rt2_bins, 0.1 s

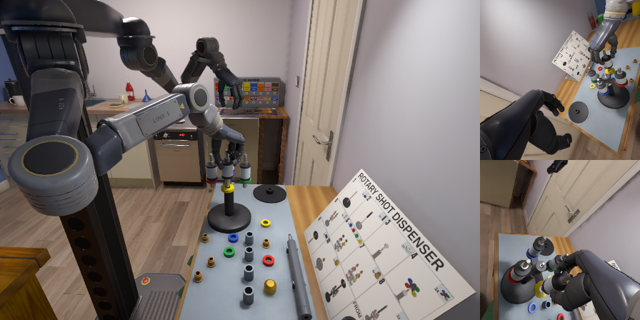R 423 -89 259, 1 0 -100, 71 70 0, 27, tips 15 26 124, 24 68 126, 6 68 125, -10 43 56, -22 41 51. L 411 202 373, 0 0 -100, -83 56 0, 44, tips 15 -17 124, 24 -76 125, 6 -76 125, -10 -40 66, -22 -39 59. Base. Camera 485 -734 565, -3 91 -42, 100 4 0

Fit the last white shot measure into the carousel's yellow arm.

0 128 128 125 128 128 128 222 128 128 128 128 128 128 128 128 128 128 128 128 128 128 128 128 128 128 128 128 128 139 128 128 128 128 128 128 128 128 128 128 128 128 128 128 128 128 128 128
